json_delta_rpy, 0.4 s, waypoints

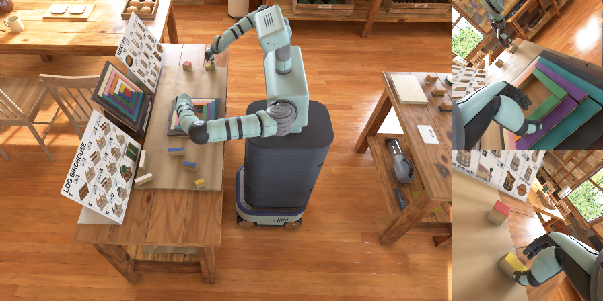R 401 -488 866, 0 0 -100, 58 -82 0, 34, tips 13 16 104, 17 63 106, 4 63 105. L 466 -35 869, -5 8 -100, -3 100 8, 33, tips 13 -15 105, 16 -61 105, 3 -61 105. Base. Camera 256 1052 2048, 2 -60 -80, -100 -3 -1

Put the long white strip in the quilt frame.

{"right": {"position": {"x": 0.2, "y": -0.1, "z": -0.3}, "rotation": {"roll": 0.0, "pitch": 0.1, "yaw": 0.2}, "thumb": {"thumb_x": -0.1, "thumb_y": 0.1, "thumb_z": 0.0}, "index": {"index_x": 0.0, "index_y": -0.1, "index_z": 0.0}, "middle": {"middle_x": -0.5, "middle_y": 0.8, "middle_z": -0.3}}, "left": {"position": {"x": 52.3, "y": 59.7, "z": 10.1}, "rotation": {"roll": -0.4, "pitch": -2.6, "yaw": 22.4}, "grip": 0.43, "thumb": {"thumb_x": -0.3, "thumb_y": 0.4, "thumb_z": 0.0}, "index": {"index_x": 2.0, "index_y": -1.0, "index_z": 0.0}, "middle": {"middle_x": 0.0, "middle_y": -2.0, "middle_z": 0.0}}, "base": {"forward": -0.5, "left": -0.1, "turn_left": 0.0}}
